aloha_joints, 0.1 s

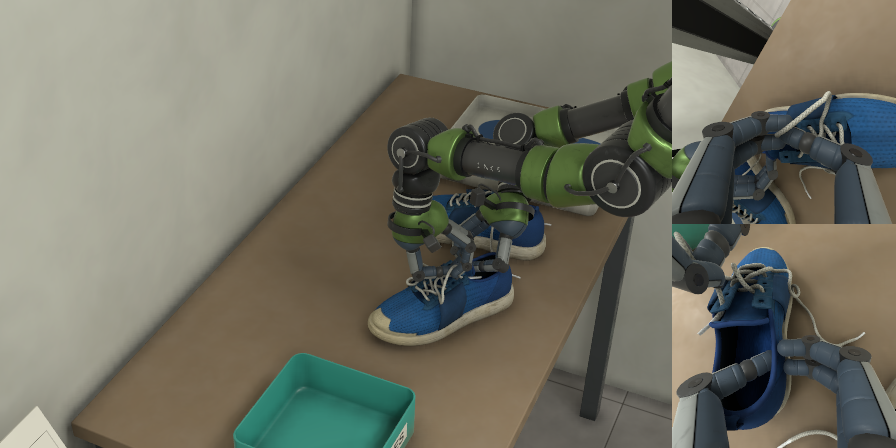R joints -14 11 53 57 -78 13, 498 38 54, 38 55 -75, 82 -57 0, 1, tips 0 -14 127, 12 3 127, -12 6 128. L joints -12 18 63 -11 -82 -133, 482 115 102, -52 -19 -83, 66 53 -53, 0, tips 0 4 129, 12 0 129, -12 -4 131. Torso joints 822. Base. Camera 23 1438 1213, 37 -72 -59, -89 -45 -1
[-0.210, 0.311, 1.095, -0.199, -1.428, -2.327, 0.00, 0.000, 0.004, 0.129, 0.012, 0.000, 0.129, -0.012, -0.004, 0.131, -0.241, 0.198, 0.919, 0.996, -1.356, 0.218, 0.01, 0.000, -0.014, 0.127, 0.012, 0.003, 0.127, -0.012, 0.006, 0.128, 0.822, 0.000, 0.000, 0.000]

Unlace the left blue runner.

[-0.205, 0.310, 1.122, -0.199, -1.452, -2.337, 0.00, 0.000, -0.013, 0.115, 0.012, 0.011, 0.122, -0.012, 0.011, 0.122, -0.240, 0.207, 0.883, 1.001, -1.343, 0.192, 0.00, 0.000, 0.000, 0.118, 0.012, -0.005, 0.124, -0.012, -0.004, 0.124, 0.822, 0.000, 0.000, 0.000]
